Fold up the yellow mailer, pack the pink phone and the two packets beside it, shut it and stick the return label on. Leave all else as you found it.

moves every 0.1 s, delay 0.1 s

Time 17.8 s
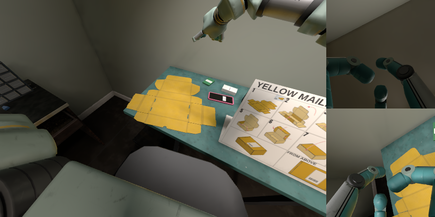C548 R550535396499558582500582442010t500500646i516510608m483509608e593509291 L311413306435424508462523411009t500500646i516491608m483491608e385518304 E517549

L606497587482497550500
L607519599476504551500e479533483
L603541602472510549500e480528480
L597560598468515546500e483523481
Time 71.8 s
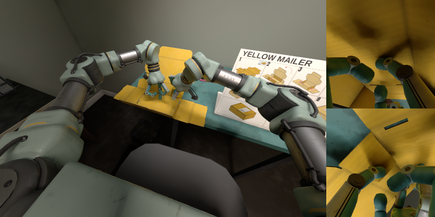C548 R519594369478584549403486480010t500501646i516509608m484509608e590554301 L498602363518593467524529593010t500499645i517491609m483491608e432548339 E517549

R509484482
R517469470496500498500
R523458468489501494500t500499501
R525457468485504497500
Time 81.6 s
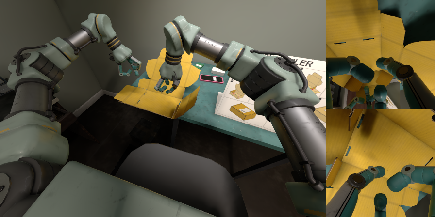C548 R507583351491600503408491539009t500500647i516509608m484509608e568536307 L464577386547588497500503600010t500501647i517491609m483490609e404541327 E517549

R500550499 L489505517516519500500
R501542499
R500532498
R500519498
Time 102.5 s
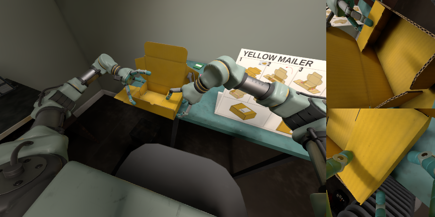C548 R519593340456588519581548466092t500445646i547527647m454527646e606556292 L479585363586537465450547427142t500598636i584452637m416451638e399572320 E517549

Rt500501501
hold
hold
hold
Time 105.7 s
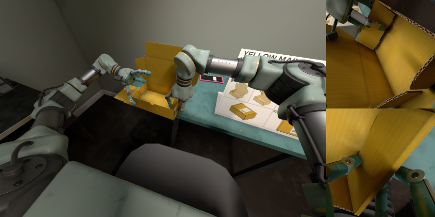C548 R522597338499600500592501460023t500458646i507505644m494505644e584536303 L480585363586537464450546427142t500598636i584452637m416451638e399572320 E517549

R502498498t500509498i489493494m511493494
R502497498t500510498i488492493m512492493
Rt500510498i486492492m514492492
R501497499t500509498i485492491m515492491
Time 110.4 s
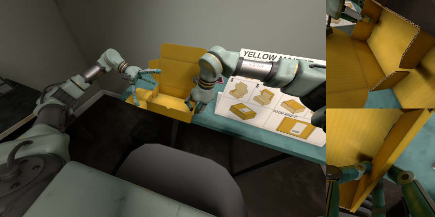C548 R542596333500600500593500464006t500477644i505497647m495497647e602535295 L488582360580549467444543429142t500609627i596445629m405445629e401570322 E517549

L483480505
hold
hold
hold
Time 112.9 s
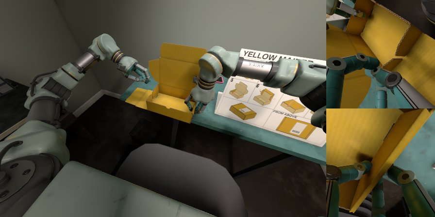C548 R542596333500600500593500464007t500477644i505496646m495496646e602535295 L482577362573561470439539431014t500483640i513496629m486495628e400560324 E517549

Ri472487473m528487473 Lt500508503i503496490m498497488
Ri473487473m527487473 Lt500505501i504497497m498499495
Lt500504501i501499498
Ri472487474m528487474 L505497493509506499500
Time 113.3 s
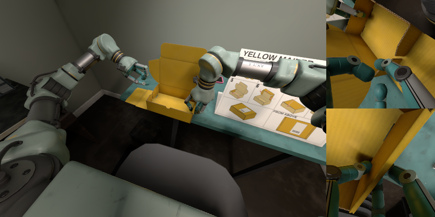C548 R542596333500600500593500464007t500477644i505497645m495496645e602535295 L482577362573561470439539431010t500498646i516491610m484491609e400560324 E517549

Ri471487475m529487475 L512495483526515497500
Rm530487475 L519492473541524494500
Ri470487475m531487475 L523490466551530494500
Ri469486475 L525489464553533495500
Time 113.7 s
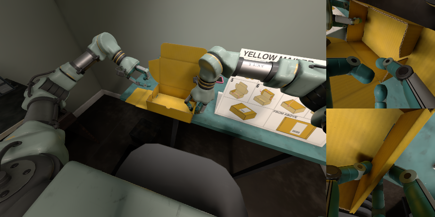C548 R542596333500600500593500464007t500477643i505497645m495497645e602535294 L486576357571566476432557455009t500500647i516491608m484491609e399560323 E517549

Rm532487474 L525489463554535497500
Ri468486474 L526489463553537498500
L528491463553537500500
Ri467486473m533487473 L532493462552538501500
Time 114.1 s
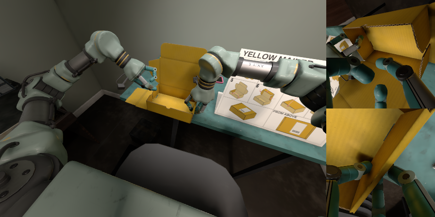C548 R542596333500600500593500464007t500477644i505497646m495497646e602535295 L493573347567573491429568521009t500500647i516491608m484491609e397559322 E517549

L538496461552537503500
L545501461551536503500
Ri467486472m534487472 L551505461550534503500
L556509463547532503500
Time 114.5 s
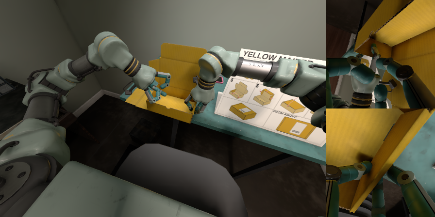C548 R542596333500600500593500464007t500477644i504497647m495497647e601535295 L505573336565576507449536578009t500500647i516491608m484491609e402556325 E517549

L558512465544529504500
L558514471536523503500
R501501499 L556517480525516502500
R501502499 L547520489514508501500
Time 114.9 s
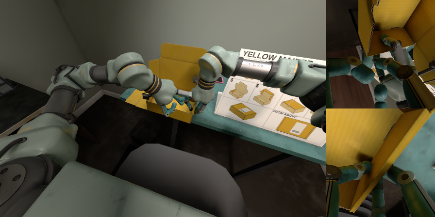C548 R542596333500600500593500464007t500477644i505497647m495497647e601535295 L523577326566572521476493597009t500500647i516491608m484491609e418554334 E517549

R500503499 L533521495
R500503499 L518519498
Rm534487472 L507512499
L502505499500500500500
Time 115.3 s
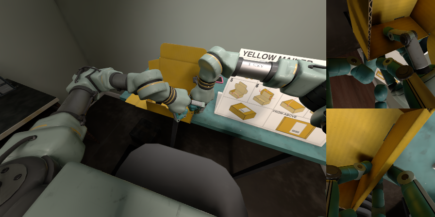C548 R542596333499600500593500464007t500477644i504497647m495497647e601535295 L533584325567570524481485597009t500500647i516491608m484491609e432558338 E517549

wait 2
R500505499 L499502500
R500506499 L499503501t500501500
R500508499 L499504501
R501509499 L499505502t500502501
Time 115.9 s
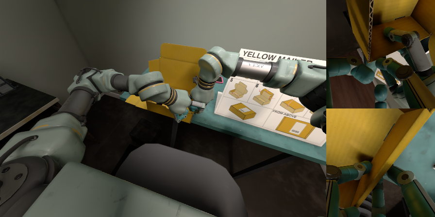C548 R542597334499600500593501464007t500477644i504497647m495497647e601536295 L534584325568570524481485597009t500499646i516491608m484491609e432559338 E517549

R501511499 L499506502
R501512499 L499507502t500503502
hold
hold
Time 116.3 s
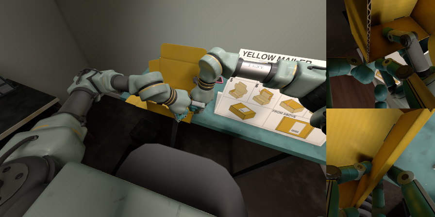C548 R542597334499600501593501464006t500477643i504497647m495497647e602536296 L534585326568569525481484597010t500498645i516491608m484491609e432560339 E517549

Lt500505503
Lt500506504
hold
Lt500507504
R501511499 L499507501t500508505
R501512499 L499508501
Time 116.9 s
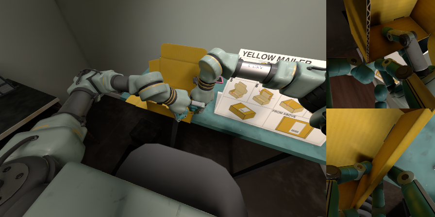C548 R542597334499600501593501464006t500477643i504497647m495497647e602537296 L534585326568569525481484597011t500497645i516491608m484491609e432560339 E517549

R501514499 L499509502t500509505
R501516499 L499510502t500510505
R501516499 L499511502
Lt500511506
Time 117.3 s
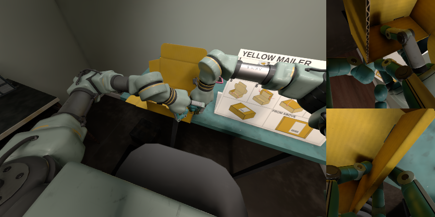C548 R542599335499600501593501464006t500477643i504497647m495497647e602537296 L534585326569569525481484597011t500497645i516491608m484491609e431560339 E517549

Lt500512507
Lt500513507
Lt500514507
R501510499499500499500
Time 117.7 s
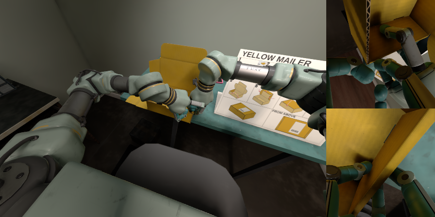C548 R543599335499600501593501464006t500477643i504497647m495497647e602538296 L534585327569568525481484597011t500497645i516491608m484491609e431561339 E517549

Lt500515507
R501509499t500512495i474489480m527489480 L498508502
R501505499t500504499i490496495m510496495 L490495502t500516508
R500501499t500499500i501500500m499500500 L479481503497499502500
R500496499t500499500i502501500m499501500 L462472510493497503500t500516507
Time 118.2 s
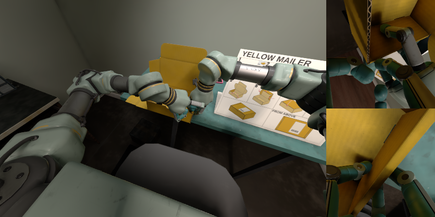C548 R542600335499600501593501464007t500476643i505497647m495497647e602538296 L534585326568569524481485597010t500498646i516491608m484491609e431561339 E517549

R499490498t500498499i502502499m498502499 L449468516487495502500t500499499
R497489497t500497500i503502499m497502499 L441473526479491504500t500490495
R495491498t500487502i513510499m487510499 L440479537472488505500t500488495
R494496500t500486503i517513500m484514500 L444485547471487506500
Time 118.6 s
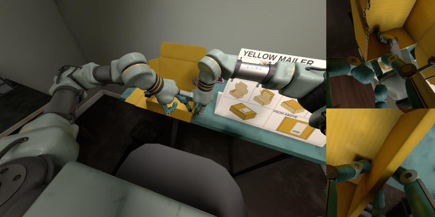C548 R542598333500600500593500464012t500473643i508499647m492499647e601536295 L520577330565574519477495597014t500507650i516491608m484491609e417555333 E517549

R495498502t500491502i514512500 L448491554473489507500
R495499502t500499501 L454497558479492508500
R495496502t500504500i503504500m497503500 L458502561484496508500
R496482501t500506501m499502500 L461506562489499508500
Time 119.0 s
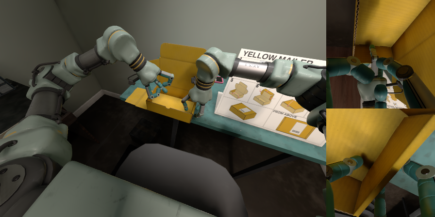C548 R540597334500600500593500464044t500461646i523512647m477512647e600536296 L502574346558582503464522591009t500500647i516491608m484491609e405552328 E517549

R498467500500502500500t500507500i500501500 L464508560492501508500
R500459499501511501500t500507500 L474506544495501506500
R500460499501523502500t500506500
R501469500501537504500
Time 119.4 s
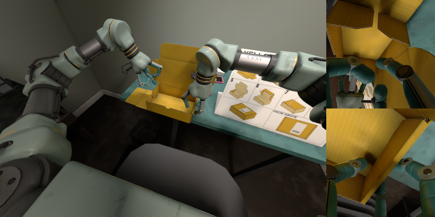C548 R539590335500600500593500462041t500469647i524513647m476513647e598531295 L491576365551586494462529588009t500500647i516491608m484491609e407548329 E517549

R500478500500546505500
R500484501500550505500
R500488501499552506500e505512500
R501489501499552506500e504514501
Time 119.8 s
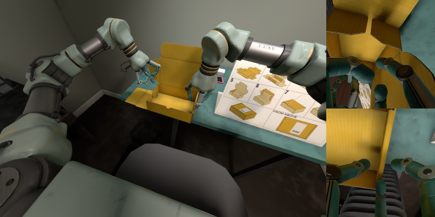C548 R539582335496600502568504426038t500473647i524513647m476514647e600529294 L489577367550586493461529588009t500500647i516491608m484491609e407547329 E517549

R501490500498550506500
R501492499498537504500
hold
hold
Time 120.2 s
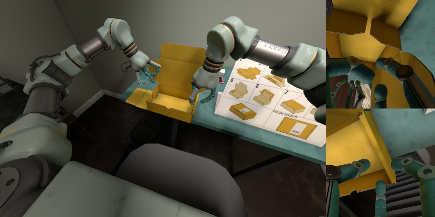C548 R539579336491600504520505402038t500473647i524513647m476514647e601533294 L489577367550587493461529588009t500500647i516491608m484491609e407547329 E517549

hold
hold
hold
Rt500504500i499500501m501499500
Rt500516501i499501504m502499503
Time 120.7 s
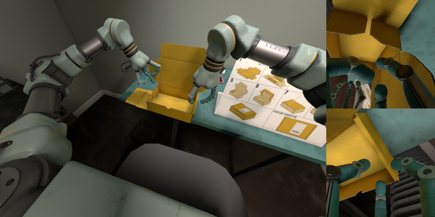C548 R539579336491599504513505401038t500473647i523513647m476514647e601533294 L489577367550587493461529588009t500500647i516491608m484491609e407548329 E517549

Rt500537497i497502507m505497507
Rt500551486i490499507m507495507
Rt500544483m506495505
Rm506496502
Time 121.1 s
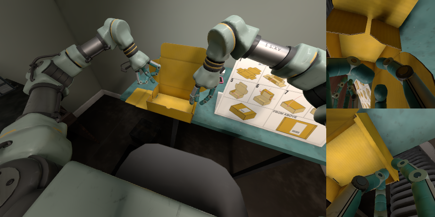C548 R539579336491599504513505401027t500516641i520516655m480511655e601533294 L489577367550587493461529588009t500500647i516491608m484491609e407548329 E517549

Ri495497500
Rt500502498i497498499m504498499
Rt500495504i490493491m508496492
Rt500478513i497495476m505498476
